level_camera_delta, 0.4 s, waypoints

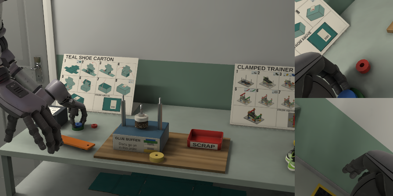R -249 374 799, 0 100 0, 97 0 -25, 96, tips 15 -12 123, 26 105 124, 5 106 125, -16 106 122, -40 102 103. L -325 738 1758, 1 100 0, -57 0 -82, 35, tips 14 -19 125, 22 -68 125, 5 -71 125, -12 -43 56, -28 -40 51. Base. Camera 763, 0 33 94, 100 0 0

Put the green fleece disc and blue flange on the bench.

R500499498500500500500 L499501497500500500485t502483497i499503500m500506499r500501500l500500500 B500500500
